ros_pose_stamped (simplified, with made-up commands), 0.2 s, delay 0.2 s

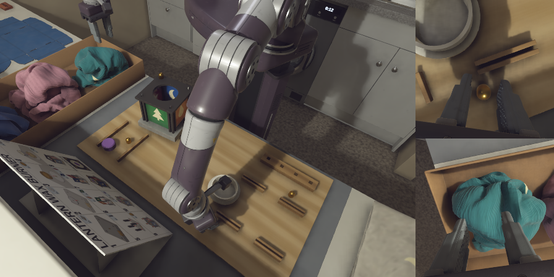R 397 -316 208, 0 0 -100, 94 35 0, 42. L 404 415 32, -35 5 -94, 17 99 -1, 34. Base. Camera 595 617 720, -39 -50 -78, -83 56 6
right_pose: {position: {x: 0.3974, y: -0.3156, z: 0.2083}, orientation: {x: 0.572, y: 0.820, z: -0.001, w: 0.003}}
right_gripper: {position: 0.0425}
left_pose: {position: {x: 0.4045, y: 0.4149, z: 0.0319}, orientation: {x: -0.084, y: -0.980, z: -0.012, w: 0.179}}
left_gripper: {position: 0.0337}
base: {forward: 0.0000, left: 0.0000, turn_left: 0.000}

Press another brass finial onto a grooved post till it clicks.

right_pose: {position: {x: 0.3972, y: -0.3156, z: 0.2084}, orientation: {x: 0.572, y: 0.820, z: -0.001, w: 0.003}}
left_pose: {position: {x: 0.4045, y: 0.4144, z: 0.0285}, orientation: {x: -0.084, y: -0.980, z: -0.012, w: 0.179}}
left_gripper: {position: 0.0132}
base: {forward: 0.0002, left: 0.0000, turn_left: 0.000}
